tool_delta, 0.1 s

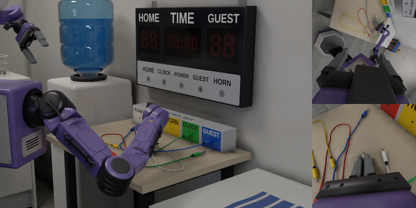R -55 486 1547, -25 64 72, 94 0 33, 10. L -483 155 1715, 57 71 -40, 60 -70 -38, 94. Camera 1305, 0 21 98, 100 0 0

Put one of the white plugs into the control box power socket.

R504500496499500501490 L500500500500500500500
